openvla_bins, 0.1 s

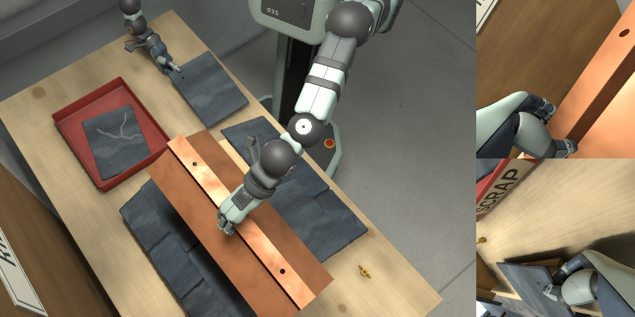R -191 -279 1494, 78 52 -36, 6 50 86, 0, tips 12 34 104, 14 46 105, 3 46 104, -10 45 101. L -7 124 998, 1 46 89, 80 -54 27, 34, tips 12 -13 105, 17 -60 106, 3 -60 105, -10 -61 102. Base. Camera 2037, -1 -46 -89

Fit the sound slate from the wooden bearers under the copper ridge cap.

128 127 122 120 136 124 0 128 128 128 128 128 128 128 128 128 128 128 128 128 128 128 128 128 128 62 128 128 128 128 128 128 128 128 128 128 128 128 128 128 128
